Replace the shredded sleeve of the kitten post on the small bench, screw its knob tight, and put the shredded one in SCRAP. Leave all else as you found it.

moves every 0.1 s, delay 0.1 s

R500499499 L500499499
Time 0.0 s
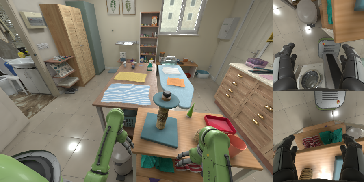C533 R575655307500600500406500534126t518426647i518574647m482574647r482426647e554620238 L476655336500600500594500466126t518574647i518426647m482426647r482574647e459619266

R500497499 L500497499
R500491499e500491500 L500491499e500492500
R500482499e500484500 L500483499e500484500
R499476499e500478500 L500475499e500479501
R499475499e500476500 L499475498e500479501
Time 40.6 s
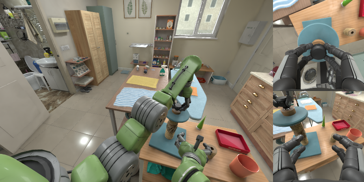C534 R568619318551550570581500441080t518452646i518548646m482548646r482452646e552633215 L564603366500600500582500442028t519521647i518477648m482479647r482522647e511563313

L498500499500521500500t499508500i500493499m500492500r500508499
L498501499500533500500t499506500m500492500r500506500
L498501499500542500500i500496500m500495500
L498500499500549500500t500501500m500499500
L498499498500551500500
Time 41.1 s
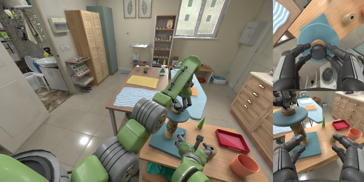C534 R568619318551550570581500441080t518452646i518548646m482548646r482452646e552633215 L564603366500600500546500411041t518528646i518471647m482471647r482528647e512565313

L498499498500552500500e502503501
L499499498500552500500e501499501
L499499499500552500500e501498501
Re500501501 L498500499500552500500e500498500
L498500499500552500500
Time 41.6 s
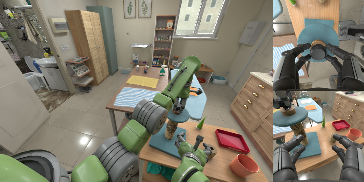C533 R568619318551550570581500441080t518452646i518548646m482548646r482452646e552634215 L564603366500600500452500412042t519529646i518471647m482471647r482528647e512567314

L498499499500551500500e501501501
L498498499500552500500e500499500
Re500501501 L498499498500552500500e500498500
L499500498500552500500e500500500
L499500499500552500500e501501500
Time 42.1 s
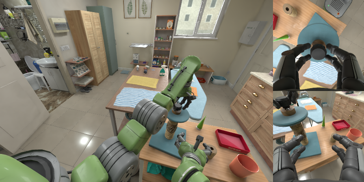C534 R568619318551550570581500441080t518452646i518548646m482548646r482452646e552634215 L564603366500600500400500490042t519529646i518471647m482471647r482528647e512566314

L498499499500552500500
Re499501501 L498499499500552500500e500500500
L498499499500551500500
L498499499500552500500e500500500
L498499498501552500500e499500499
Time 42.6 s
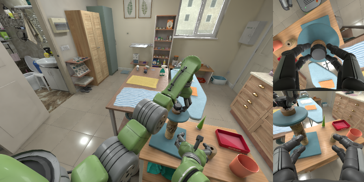C534 R568619318551550570581500441080t518452646i518548646m482548646r482452646e552634215 L564603366500600500437500577042t519529646i518471647m482471647r482528647e513567314

L498499498501552500500e499499499
L499499498500552500500
Re500501501 L498499499500552500500e501501502
L498500499500552500500e500501501
L498500499500552500500e500500501
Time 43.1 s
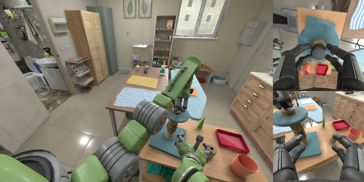C533 R568619318551550570581500441080t518452646i518548646m482548646r482452646e552634215 L564603366500600500529500596042t519529646i518471647m482471647r482528647e513567314

L499499499500552500500e500500501
L498499499500552500500e500500501
L498499498500551500500
L498499498500552500500e500504501
L498499499500548500500
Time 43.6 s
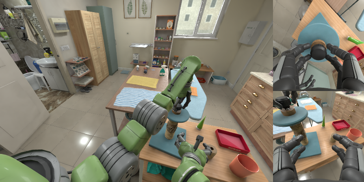C534 R568619318551550570581500441080t518452646i518548646m482548646r482452646e552634215 L564603366500600500596500529042t519529646i518471647m482471647r482528647e513567314

L498499499500530500500
L499499499500511500500
hold
L498499499
hold
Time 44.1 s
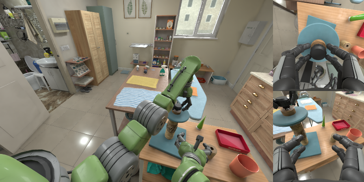C534 R568619318551550570581500441080t518452646i518548646m482548646r482452646e552634215 L564603366500600500599500483042t519529646i518471647m482471647r482528647e513568314

hold
L498500498
L498501499
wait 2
L498499498
hold
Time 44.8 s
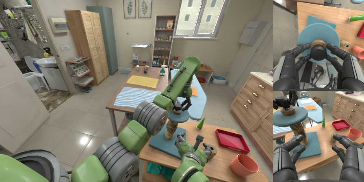C534 R568619318551550570581500441080t518452646i518548646m482548646r482452646e552634215 L564604366500600500599500483042t519529646i518471647m482471647r482528647e513569314

L498499498500499499500t500495500i500505500m500505500r500495500
L498499499500497499500
L498499499500495500500t500495500i500505500m500505500r500495500
L498499499500495500500t500495500i500505500m500505500r500495500
L498500499500495500500t500495500i500505500m500505500r500495500
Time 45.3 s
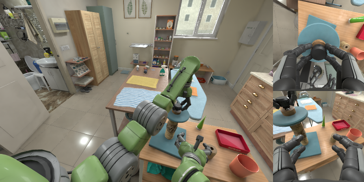C534 R568619318551550570581500441080t518452646i518548646m482548646r482452646e552634215 L564604366500600500599500488031t519523647i518476647m482476647r482524647e513569314

L498500499500493500500t500501500i500505500m500505500r500495500
L498499499500485500500t500501500i500501500m500502500r500501500
L498499499500473500500t500494498i500508498m500507498r500493498
L498499499500461500500t500487496i500515494m500515494r500484494
L498499499500452500500m500514495
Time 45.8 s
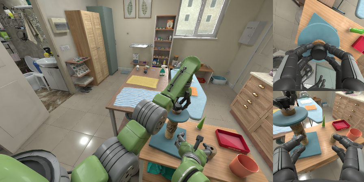C533 R568619318551550570581500441080t518452646i518548646m482548646r482452646e552634215 L564604366500600500596500529025t519521646i518480646m482480646r482521647e512566314

L498498499501447500500i500514495m500514495e498494498
L498497499501445500500t500489496i500516494m500516494r500483494e500499500
L498496499500445500500t500487496i500518493m500518493r500481493e501499501
L498496499500445499500t499487495i500519492r500480492e500498501
L498496499500445500500e500497500
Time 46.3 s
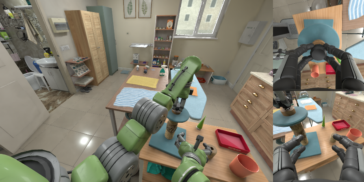C534 R568619318551550570581500441080t518452646i518548646m482548646r482452646e552634215 L564604366500600500535500594023t519519646i518480646m482481646r482520646e512565313

L497495498500444500500m500519492e501497501
L498495498501457500500e500497501
L498495498501479500500
hold
hold
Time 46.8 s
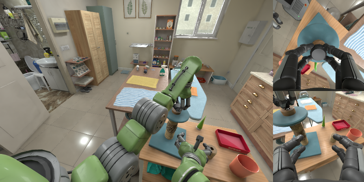C534 R568619318551550570581500441080t518452646i518548646m482548646r482452646e552634215 L563604365499600500466499594023t519520646i518480646m482481646r482520646e512564313

L497495499500488499500e500499502
L497495499500473499500e500497502
Re499501501 L497495498500459500500e500495501
L498495498500450500500e501496501
L498495498500446500500e501497501
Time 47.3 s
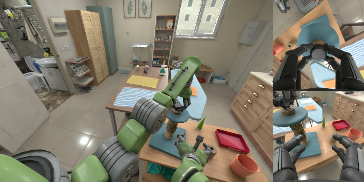C534 R568619318551550570581500441080t518452646i518548646m482548646r482452646e552634215 L563604365499600500421500561023t519520646i518480646m482481646r482520646e511564313

L497495498501445499500e500498501
L497495498501444500500e500497501
L498495498500444500500e501497502
L498495498500445499500e500497502
L497495498500448499500e500499502
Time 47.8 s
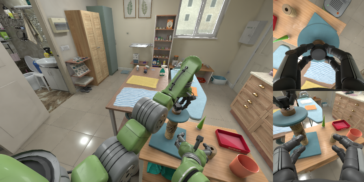C534 R568619318551550570581500441080t518452646i518548646m482548646r482452646e552634215 L563604365499600500404499473023t519520646i518480646m482481646r482520646e512564313

L497495498500467500500
hold
hold
hold
L498495498500487499500
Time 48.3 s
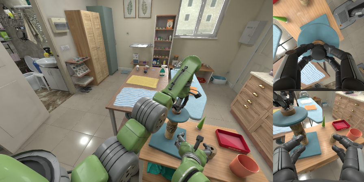C534 R568619318551550570581500441080t518452646i518548646m482548646r482452646e552634215 L563603365499600499422499438023t519520646i518480646m482481646r482520646e511564313

L498495498501474500500e500498501
L498495498501464500500e501499502
L498495498500457500500e500498502
L498495498500455499500e500497502
L498495498500454500500e500497501
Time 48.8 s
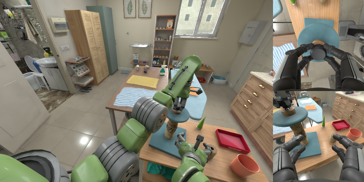C534 R568619318551550570581500441080t518452646i518548646m482548646r482452646e552634215 L563603365500600499470499405023t519520646i518480646m482481646r482520646e512563313

L498495498500454500500e500496501
L498495498501454500500e500497501
L498495498501454500500e499496500
L498495498500454500500e500496501
L498495498500454499500e499494500
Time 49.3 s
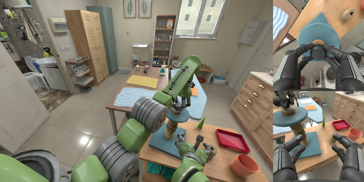C534 R568619318551550570581500441080t518452646i518548646m482548646r482452646e552634215 L563603365500600500553500415023t519520646i518480646m482481646r482520646e511563313

L498495498501457500500e499496500
L498495498501473500500
hold
hold
L498495499500500500500
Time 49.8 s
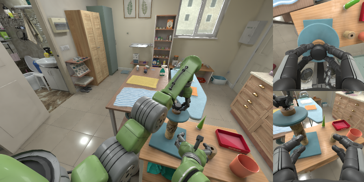C534 R568619318551550570581500441080t518452646i518548646m482548646r482452646e552634215 L563603365500600500587500451023t519520646i518480646m482481646r482520646e511563312

hold
hold
L497501498500502500500t500490496i500514495m500514495r500485495
L498504499500504500500t500497499i500505499m500505499r500495499
L498504499499505500500t500501500i500499500m500499500r500501500
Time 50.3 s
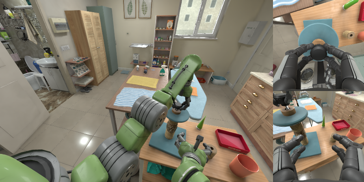C533 R568619318551550570581500441080t518452646i518548646m482548646r482452646e552634215 L564602366501600501586500449024t519520646i518480646m482480646r482520646e511562313

L498504499499505500500t500501500i500499500m500499500r500501500
L498501498500507500500t500502500i500499500m500498500r500501500
L498500498500510500500t500502500i500498500m500498500r500502500
L498499499500521500500t499506500i500494500m500494500r500505500
L498499499500533500500t499507500i500493500m500492500r500506500e503508503
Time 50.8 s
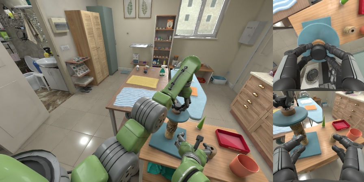C533 R568619318551550570581500441080t518452646i518548646m482548646r482452646e552634215 L563603366500600500573499432032t519524646i518476646m482477646r482524647e511564313

Re500498500 L499499499500543500500i500495500m500494500
L499499499500550500500t500502500i500498500
L498499498500553500500e501502501
L498501498500554500500e500499500
L498499499500554500500
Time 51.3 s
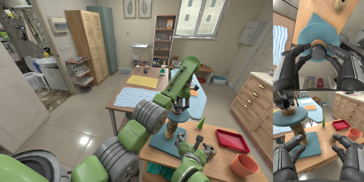C534 R568619318551550570581500441080t518452646i518548646m482548646r482452646e552634215 L563603366500600499500499400042t518529646i518471646m482471646r482529647e512567314

L498498499500554500500
L498499499500555500500
L499499499500555500500
L498499498500554500500
L498498498500554500500
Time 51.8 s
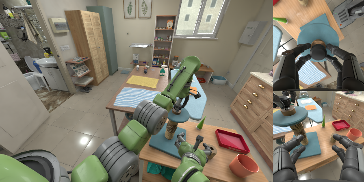C534 R568619318551550570581500441080t518452646i518548646m482548646r482452646e552634215 L564603366500600500414499449042t518529646i518471646m482471646r482529647e513568315

L498499498500554500500
L499499499500554500500
L498500499500554500500
L498499499500554500500
L498499499500554500500
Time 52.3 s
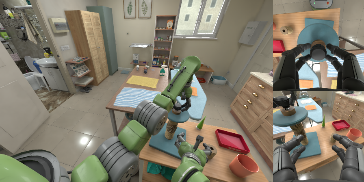C533 R568619318551550570581500441080t518452646i518548646m482548646r482452646e552634215 L563603366499600500416500555042t518529646i518471646m482471646r482529647e513568314

L498499499500554500500
L498499498500555500500
L498499498500551500500
L499500498500532500500
hold
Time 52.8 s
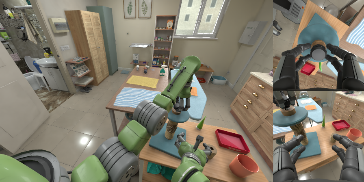C533 R568619318551550570581500441080t518452646i518548646m482548646r482452646e552634215 L564603366500600500489500599042t518529646i518471646m482471646r482529647e513568314

L498499499
hold
Lt500498500i500502500m500502500r500497500
L498499499500498500500t500496500i500505500m500504500r500495500
L498499499500496500500t500496500r500494500
L498499499500495499500t500496500i500505500m500504500r500494500
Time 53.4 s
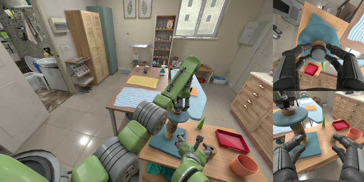C534 R568619318551550570581500441080t518452646i518548646m482548646r482452646e552634215 L563603366499600500488500599036t518526646i518474646m482473646r482525647e513568314

L499499498501495499500t500496500i500505500m500504500r500495500
L499499498500494500500t500496500i500505500m500504500r500494499
L498499498500490500500t500496500i500500501m500504500r500500499
L498500499500479500500t501500500i500501500m500500501r500498499
L498499499500467500500t500495498i500509497m500507498r500490497
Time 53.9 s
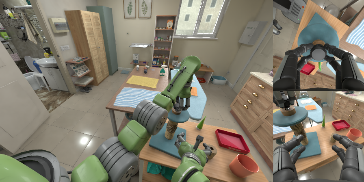C534 R568619318551550570581500441080t518452646i518548646m482548646r482452646e552634215 L564603366500600500477500597028t518522647i518478647m482477647r482522647e513568314

L498499498500457500500t500490497i500516494m500516495r500483495
L498498498500449500500t500487495i500520492m500520492r500479492
L498497498500445500500i500518493e500495500
L499496500501442499500t500490496m500520492e501502502
L499496500500441500500i500515494m500521493e500499501
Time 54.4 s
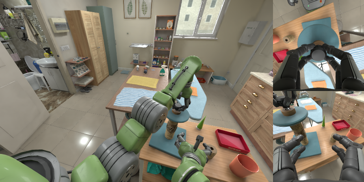C533 R568619318551550570581500441080t518452646i518548646m482548646r482452646e553634215 L564603365499600500414500551018t519518645i518483646m482478646r482520646e512564313

L499496500500440500500i500515494m500519494e500496501
L499495502501440499500t500495499i500509496m500522493e500496502
L498495504501444499500t500497499i500506495e499496502
L497496505500464500500t500499500i500504497e499496502
L496498504500486500500
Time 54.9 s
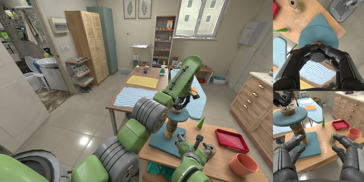C533 R568619319551550570581500441080t518452646i518548646m482548646r482452646e552634216 L564602366500600500412500453000t519509642i518494642m482474647r482523647e512563314

L495498503
hold
L495499502500500500500
L496499501
L497499500
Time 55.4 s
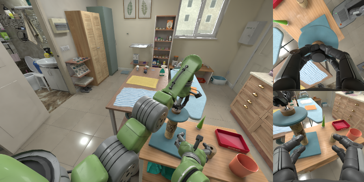C533 R568619319551550570581500441080t518452646i518548646m482548646r482452646e552634216 L564602365500600499418500442000t519510642i518494641m482475647r482524647e511563314

L498499499
L498499498
L498499498
Lt500502501i500501500m500519494r500478493
hold
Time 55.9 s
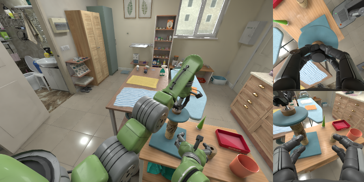C534 R568619318551550570581500441080t518452646i518548646m482548646r482452646e552634215 L564602364500600500418500442000t519510642i518494641m482475647r482524647e512563313

L498499498r500478492
hold
L499496498
L499493498
L499488498
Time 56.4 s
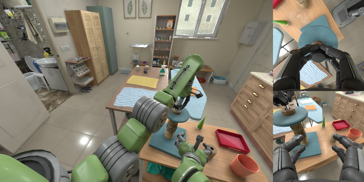C534 R568619318551550570581500441080t518452646i518548646m482548646r482452646e552634215 L565601364500600500418500443000t519511643i518494642m482475647r482524647e512561312

L498486498i500501499m500520493
L498487498
L498491499
L498494499
hold
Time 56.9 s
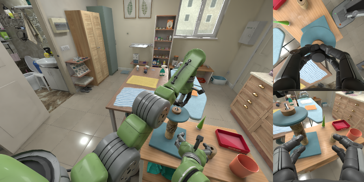C533 R568619318551550570581500441080t518452646i518548646m482548646r482452646e552634215 L565596364500600500418500443000t519511643i518494641m482475647r482524647e512557313

hold
hold
L492500504500495500500e498506504
L483501511500489500500e494507508
Re500499501 L472502520500484500500e487504511
L462503527501479500500e482501513
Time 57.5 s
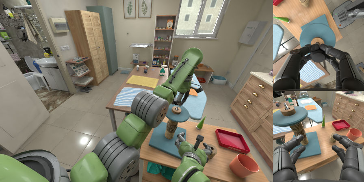C533 R568618318551550570581500441080t518452646i518548646m482548646r482452646e552633215 L560595368500600500425499434000t519511643i518494641m482475647r482524647e509557316

L456507530501477501500e479507515
Re500498499 L454511528500477501500e479514516
L454519523500476501500
L456526517501476501500
L461536508501477502500
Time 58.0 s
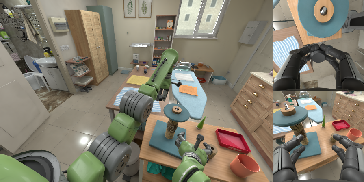C534 R568618318551550570581500441080t518452646i518548646m482548646r482452646e553632214 L540600382499600500456499410000t519511643i518494641m482475647r482524647e500562321

L466541500500477502500
Re499499501 L471546492500477502500e484540491
L476548486500477502500
L481549481500477503500
L485549477499477503500
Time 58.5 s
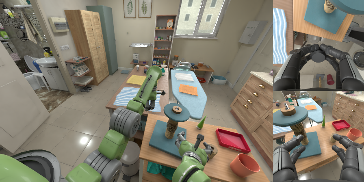C534 R568617318551550570581500441080t518452646i518548646m482548646r482452646e553631214 L522623382496600499499499400000t519511643i518494641m482475647r482524647e489581317

L489548473499477502500t500499500i500502499m500521493r500477492
L492546469499476502500t500498499i500503498m500523492r500475491
L496544465498476502500
L499541462497477502500
L503538460497477502500
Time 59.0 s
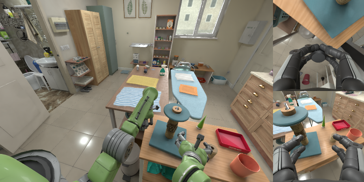C533 R568617318551550570581500441080t518452646i518548646m482548646r482452646e553631215 L517651365493600494547498412000t519510642i518494641m482475647r482524647e482599301

L506536458498477502500
L507534460498477502500
L506533465498478501500
L504531476498482501500
L502528487498487500500
